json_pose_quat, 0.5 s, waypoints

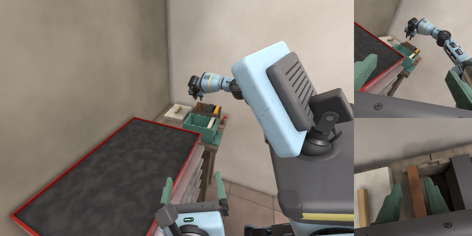R 577 -717 973, -5 -57 -82, -100 9 0, 36. L 402 171 1183, 22 -97 -7, -93 -23 28, 110. Base. Camera 352 419 1523, 28 -80 -53, -95 -33 -2
{"right": {"position": [0.577, -0.717, 0.973], "rotation": [0.221, 0.643, -0.704, 0.205], "gripper": 0.036}, "left": {"position": [0.402, 0.171, 1.183], "rotation": [0.496, 0.630, -0.371, 0.468], "gripper": 0.110}, "base": [0.000, 0.000, 0.000]}

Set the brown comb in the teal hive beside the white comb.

{"right": {"position": [0.578, -0.716, 0.918], "rotation": [0.221, 0.642, -0.704, 0.206]}}
